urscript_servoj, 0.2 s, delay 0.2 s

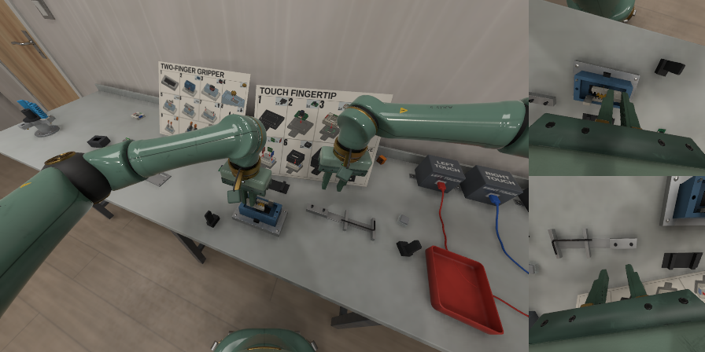R joints 108 42 -107 105 -114 92 -136, 494 -194 103, 0 0 -100, 17 98 0, 31. L joints 84 20 -79 103 118 -122 101, 451 42 94, 0 0 -100, 38 92 0, 13. Torso joints 271. Base. Head 0 48. Camera 173 0 504, 67 0 -75, 0 -100 0
servoj([1.8920, 0.7263, -1.8754, 1.8244, -1.9942, 1.5986, -2.3668]) # right
rq_move(183) # right
servoj([1.4606, 0.3408, -1.3794, 1.7939, 2.0600, -2.1325, 1.7548]) # left
rq_move(226) # left
set_torso([0.271])
set_base([0.000, 0.000, 0.0000])
set_head([-0.0014, 0.8404])

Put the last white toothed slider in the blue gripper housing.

servoj([1.4522, 0.3419, -1.3802, 1.7954, 2.0484, -2.1281, 1.7522]) # left
rq_move(254) # left
set_base([0.000, 0.000, -0.0001])
set_head([0.0001, 0.8413])
